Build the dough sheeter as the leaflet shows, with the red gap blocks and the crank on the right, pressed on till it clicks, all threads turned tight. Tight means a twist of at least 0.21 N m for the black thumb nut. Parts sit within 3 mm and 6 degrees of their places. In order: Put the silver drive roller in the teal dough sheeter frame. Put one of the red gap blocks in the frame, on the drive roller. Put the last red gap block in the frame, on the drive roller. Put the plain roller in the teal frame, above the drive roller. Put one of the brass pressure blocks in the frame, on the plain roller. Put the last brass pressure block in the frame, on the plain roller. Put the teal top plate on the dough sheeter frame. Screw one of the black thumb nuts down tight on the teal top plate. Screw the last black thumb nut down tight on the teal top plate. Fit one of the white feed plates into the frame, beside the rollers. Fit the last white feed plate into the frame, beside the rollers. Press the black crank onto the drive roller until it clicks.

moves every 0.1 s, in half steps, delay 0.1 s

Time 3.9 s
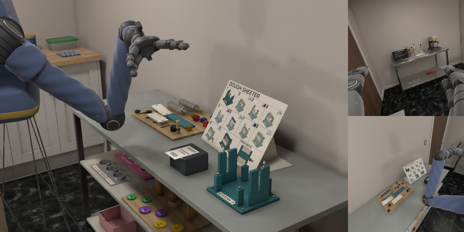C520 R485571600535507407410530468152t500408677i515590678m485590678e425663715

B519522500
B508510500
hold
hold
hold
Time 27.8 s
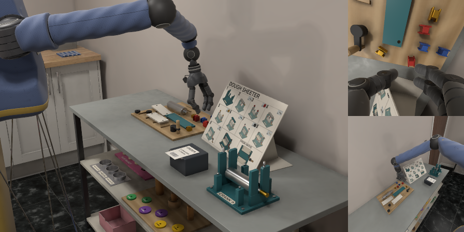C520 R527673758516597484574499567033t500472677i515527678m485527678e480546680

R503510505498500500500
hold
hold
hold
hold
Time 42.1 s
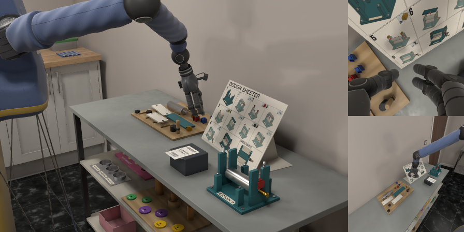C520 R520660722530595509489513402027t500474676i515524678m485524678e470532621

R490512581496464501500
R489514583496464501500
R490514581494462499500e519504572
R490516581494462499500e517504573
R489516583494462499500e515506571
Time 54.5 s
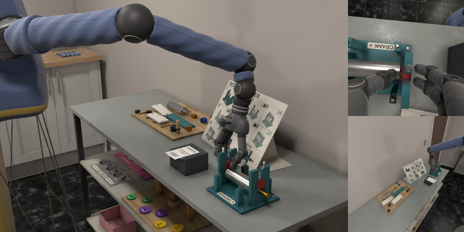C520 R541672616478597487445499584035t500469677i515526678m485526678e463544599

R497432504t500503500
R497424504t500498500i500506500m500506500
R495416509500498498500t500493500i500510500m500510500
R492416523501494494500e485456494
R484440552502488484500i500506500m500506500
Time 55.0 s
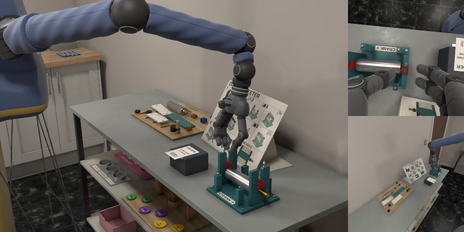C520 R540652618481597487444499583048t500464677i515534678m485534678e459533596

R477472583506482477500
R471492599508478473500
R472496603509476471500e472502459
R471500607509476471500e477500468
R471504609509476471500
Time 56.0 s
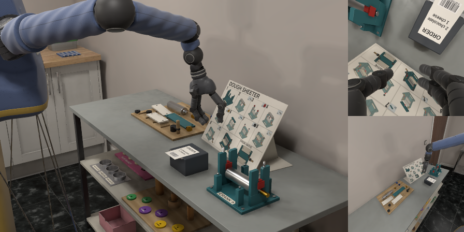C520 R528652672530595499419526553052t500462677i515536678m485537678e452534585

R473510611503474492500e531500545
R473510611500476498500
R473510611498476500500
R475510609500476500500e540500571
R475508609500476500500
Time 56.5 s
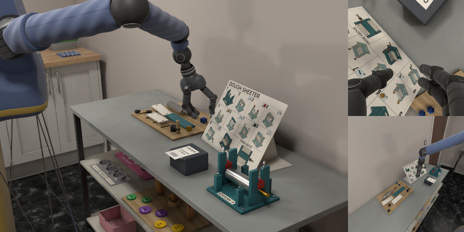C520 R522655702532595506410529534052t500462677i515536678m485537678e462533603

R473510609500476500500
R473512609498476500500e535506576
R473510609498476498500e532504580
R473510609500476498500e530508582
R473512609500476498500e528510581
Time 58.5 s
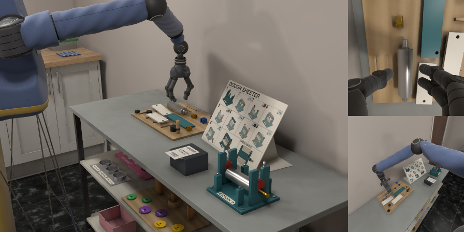C520 R498675815493600496414492450052t500462677i515536678m485537678e469547722

R493512519498496502500
hold
hold
R498498500
hold
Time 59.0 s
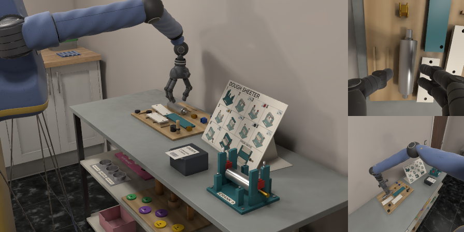C520 R497677818492600495415491448052t500462677i515536678m485537678e468549726

hold
hold
R496500499
hold
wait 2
R496516499
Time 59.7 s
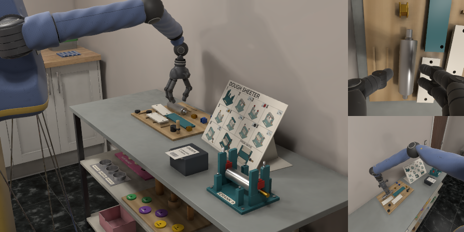C520 R497677818492600495415491448052t500462677i515536678m485537678e468549726

R494534499
R494542499498500500500
R496534499
R494530499
R494526499t500501500i500499500m500499500
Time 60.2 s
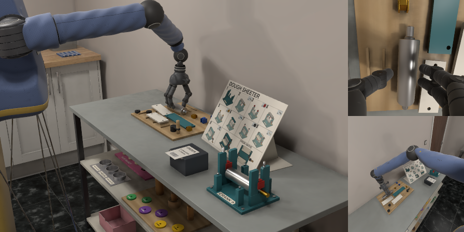C520 R496687817492600494415490448052t500462677i515536678m485537678e468556728

R494514499
hold
R496496497t500505499i500497500m500497500
Rt500501500i500499500m500499500
R496498499t500506500i500495500m500495500
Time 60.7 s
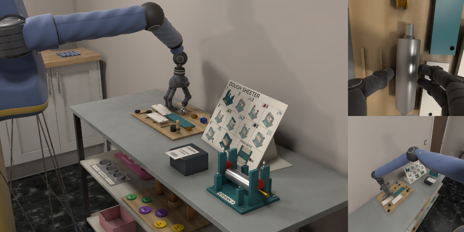C520 R496689817492600495415490448047t500465677i515534678m485535678e468557727

Rt500505500i500495500m500495500
Ri500495500m500495500
Rt500501500i500495500m500495500
Rt500510497i500493498m500493498
Rt500520493i500486496m500486496
Rt500529489i500480493m500479493
hold
Ri500479493m500479493
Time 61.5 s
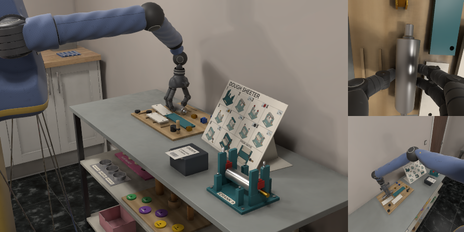C520 R496689817492600495415490448037t500470676i515530678m485530678e468557727

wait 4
R498494500
hold
hold
R496494501
hold
R496490499
R498476498
R502460490502500498500
R508446461507500493500
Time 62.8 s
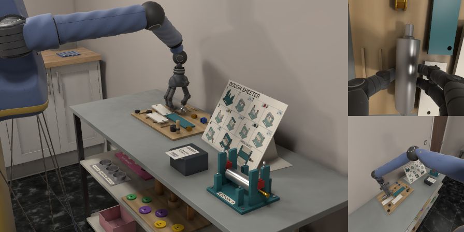C520 R496686816493600495415491448037t500470676i515530678m485530678e469554725

R515440425512500486500
R519440404515500482500
R520446398515500482500e531450361
R519454400513500482500e522458372
R521456402511500481500e514462373
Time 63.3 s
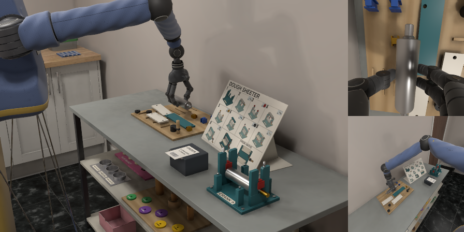C520 R501673792509599507415511448037t500470676i515530678m485530678e478540690

R521458400509500483500e507468378
R521458400508500485500e500470381
R522460398506500487500e495472386
R522460398504500486500
R521462400502500488500
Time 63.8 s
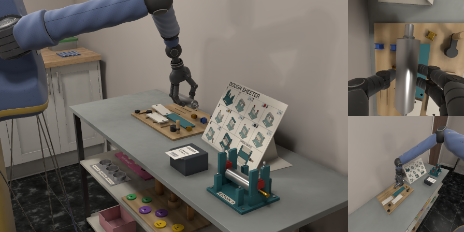C520 R508663765524596515418528449037t500470676i515530678m485530678e477531657

R521462400500502490500
R521464400497502493500e480478408
R523464400495500495500e477478413
R523464400494500497500e475482415
R522466398494502497500e472484417
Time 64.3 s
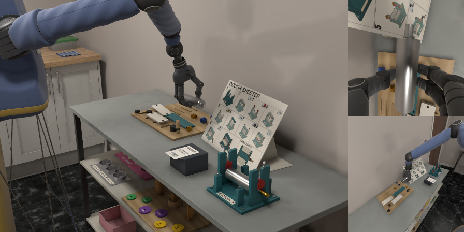C520 R515655738530595513420532449037t500470676i515530678m485530678e471525631

R522464398494502497500e473502413
R524466398494502499500e474524407
R524468398494502499500
R526468399494500499500
R524468398492500499500
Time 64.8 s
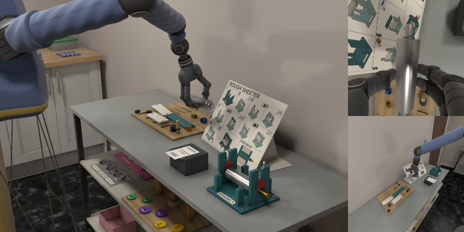C520 R523647707531595508420531448037t500470676i515530678m485530678e463527607

R524470398492502499500
R523470400494502497500e465524426
R524472398494502497500e463530424
R524474396494502499500e462520433
R524474396492500499500e462512442
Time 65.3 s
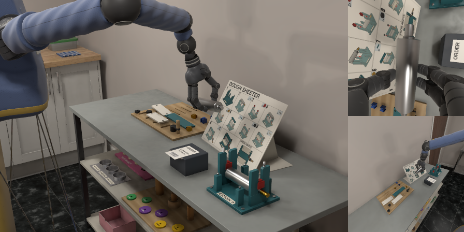C520 R529642682532595503420529448037t500470676i515530678m485530678e452531588

R524474398492500499500e462510446
R524474398e462512448
R524478396496502501500e461512450
R524480394497502504500e463512454
R524484396499500506500e464516456
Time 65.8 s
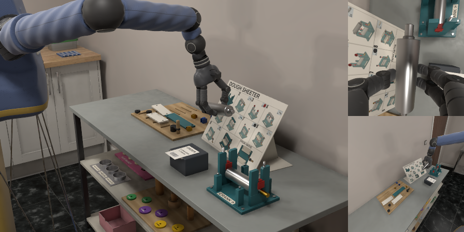C520 R537637650530595500419526447037t500470676i515530678m485530678e441533573

R524484396e464516458
R526486395501500504500e466518460
R524490394503500505500e469522465
R524496394507500505500e471524467
R524502394507500505500e472524469
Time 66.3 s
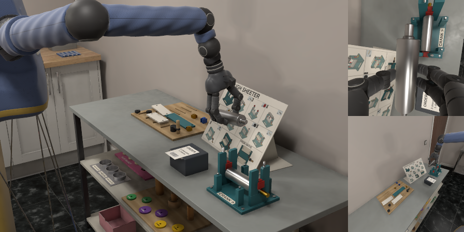C520 R544636625526597504418524448037t500470676i515530678m485530678e432538562

R524512394510500503500e480528475
R523524400510498502500e485532479
R519542414510498502500e488532484
R515554431508500501500e497532491
R507552457504500501500e503532496
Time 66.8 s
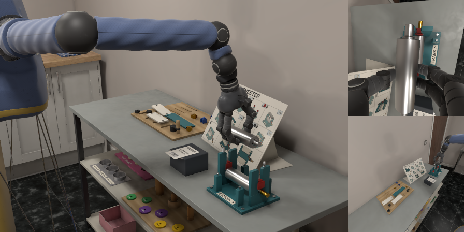C520 R550648598522597514418526449037t500470676i515530678m485530678e427545557

R501540482502500498500e503534496
R496520497e504528499
R496500501e508514503
Re507502505
hold
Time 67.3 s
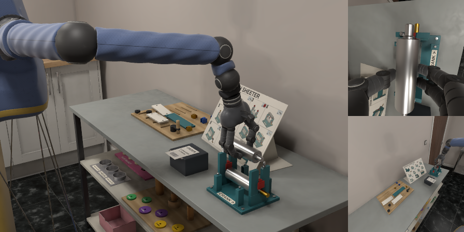C520 R551653597523596515418527449037t500470676i515530678m485530678e427550556

hold
hold
hold
R497492504
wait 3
R498502502
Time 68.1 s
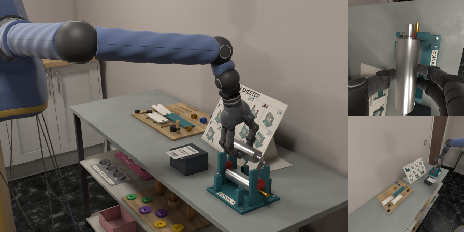C520 R551653597523596515418527449037t500470676i515530678m485530678e427550556

R498512502
R497518504
R497516504
R498512502
R496510501
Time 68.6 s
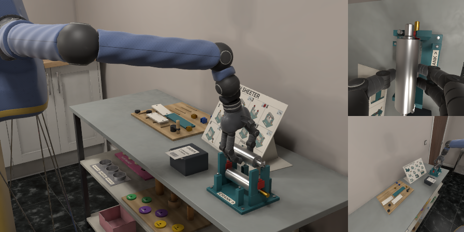C520 R551659598523596515418527449037t500470676i515530678m485530678e428552556

R496510501
R496514501
R498522502
R498528502
R496526499
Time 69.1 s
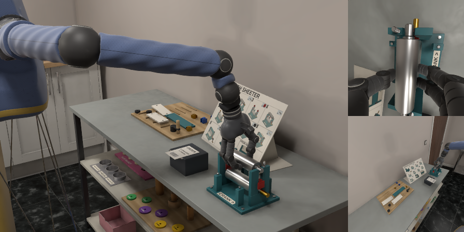C520 R551666598523596515418527449037t500470676i515530678m485530678e429554557

R496520499
R496514501
R496508501
hold
R498494502
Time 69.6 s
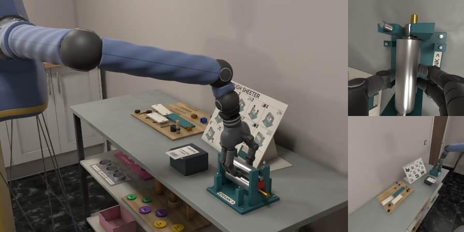C520 R551671598523596514418527449037t500470676i515530678m485530678e430556557

hold
hold
R496498501t500520493i500484495m500484495
Rt500507498i500494499m500494499
Rt500499500i500501500m500501500
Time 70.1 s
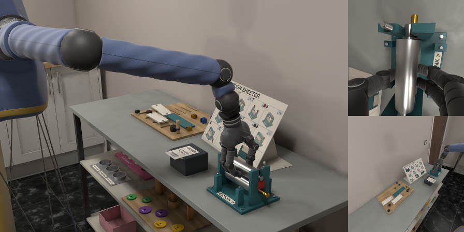C520 R551671598523596514418527449038t500470676i515530678m485530678e430556557

Rt500498500i500502500m500502500
R498498502t500497500i500503500m500503500
Rt500497500i500504500m500504500
Rt500493500i500507500m500506500
Ri500505500
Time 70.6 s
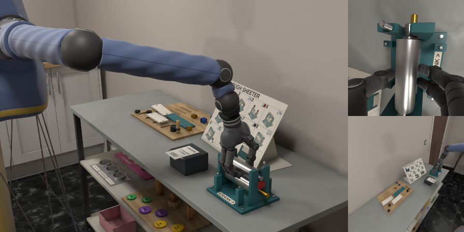C520 R551671598523596515418527449048t500465676i515535678m485535678e430556557

Rt500496500
hold
R496492501
R492472499e502490502
R487450494t500504500i500496500m500496500
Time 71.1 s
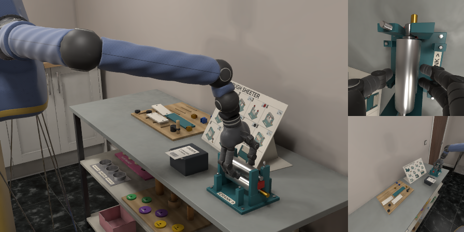C520 R551669597523596514418527449055t500461676i515538678m485538678e429555557

R483436495t500507500i500494500m500493500
R480434501500504502500t500507499i500495499m500495499
R472422522498512502500t500502500i500497500m500497500
R464416547494522501500t500504500i500495500m500495500
R461426571492530499500e501478504
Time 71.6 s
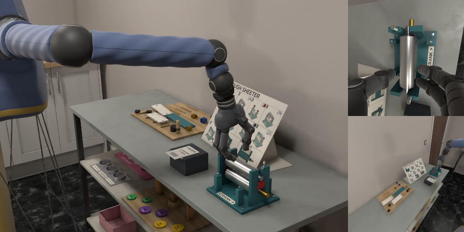C520 R545651601524596511414526456042t500467676i515532678m485532678e423551553

R462444587494536497500t500504500i500496500m500495500e514474514
R463462595496538497500t500506499i500495499m500495499
R465474596497538495500t500515496i500489497m500489497
R467486598499538494500t500503500i500498500m500498500
R469492598503538492500t500496501i500502501m500502501e536484532
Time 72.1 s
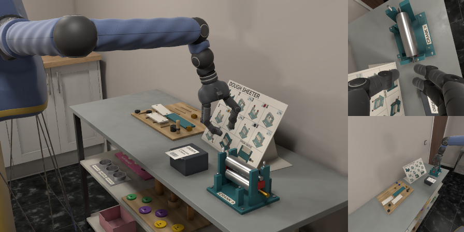C520 R536642624530595498405530487020t500480674i515522676m485522676e428546558

R471496599509536493500e535482534
R471498599513536496500e539492536
R471502599514534498500e541494539
R473506599516534500500
R475510599518534501500
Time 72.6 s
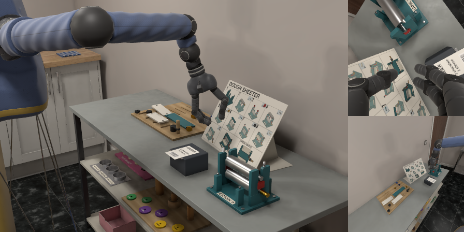C520 R529643651533594497408533522033t500472676i515527678m485526678e439542568

R475510597518534501500
R473514597518534501500e540498545
R475514599518534501500
R475516599518534501500
R475520599518534501500
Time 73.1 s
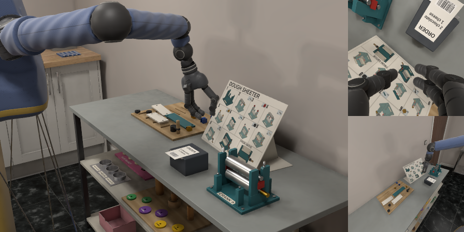C520 R523647677532595501421526555033t500472676i515527678m485526678e451541581

R475522599520534503500e540510553
R477524600519534505500e542510557
R477524598519534507500e540516557
R477526594519532511500e538522556
R480526590518530515500e534522554
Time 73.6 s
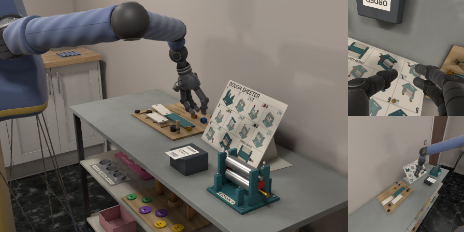C520 R517656705527596508443509582033t500472676i515527678m485526678e462544598

R482526588517530519500
R481530586515530521500
R483532586513528522500
R483536584511528522500
R483540584510528524500e530538567
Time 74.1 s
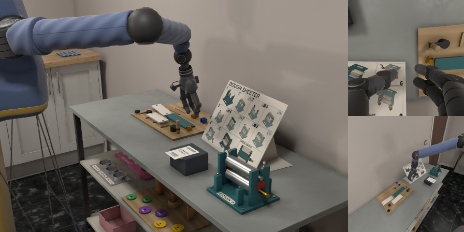C520 R512665729511598514468490594033t500471676i515527678m485526678e472551615

R484546580509526524500
R486548577507524523500
R489546557503516517500
R493536535503510509500
R494520515
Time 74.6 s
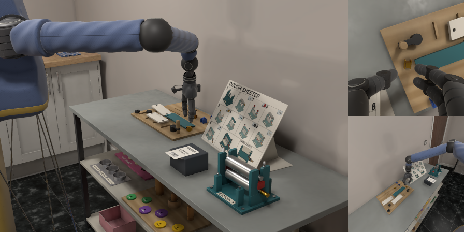C520 R510677743498599517486483598033t500471676i515527678m485526678e477561631

hold
R498496500500500500500
R498496500
hold
hold
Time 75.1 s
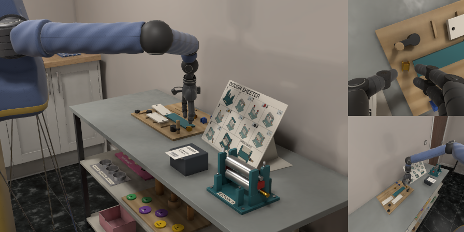C520 R510678744498599517486483598033t500471676i515527678m485526678e478562631

hold
hold
R498498500
hold
R498498500
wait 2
R495518505500498500500
R495538509500496500500e508520515
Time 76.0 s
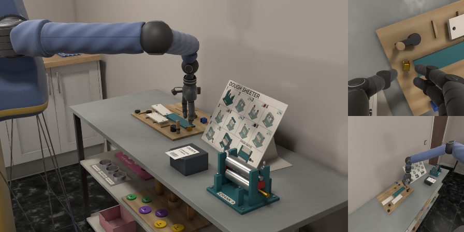C520 R510679744498598517486483597033t500471676i515527678m485526678e478563631

R495544509
R497536510
R495532507
R497524506
R497512504
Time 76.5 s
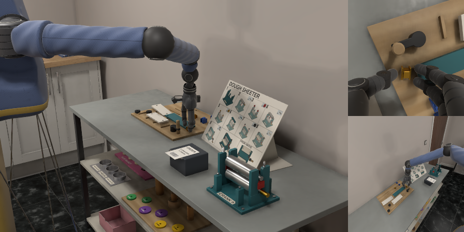C520 R509689745497599517485483597033t500471676i515527678m485526678e478569634

R498502502
Rt500500501
Rt500503501i500496500m500496500
Rm500495500
R498500502500500500500t500504500i500495500
Rt500505500i500495500m500495500
